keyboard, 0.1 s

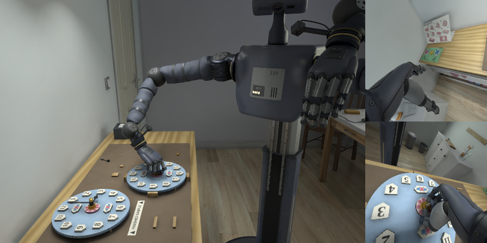R -128 562 1016, 4 100 7, 84 0 -54, 9, tips 17 30 107, 18 63 108, 7 44 63, -10 41 57, -21 40 51. L 273 151 513, 0 100 0, 66 0 75, 96, tips 15 12 123, 21 -106 124, 4 -106 125, -13 -107 122, -28 -104 102. Base. Camera 607, -1 30 95, 100 2 0

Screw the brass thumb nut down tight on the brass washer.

R> a1 w1 e8 x9
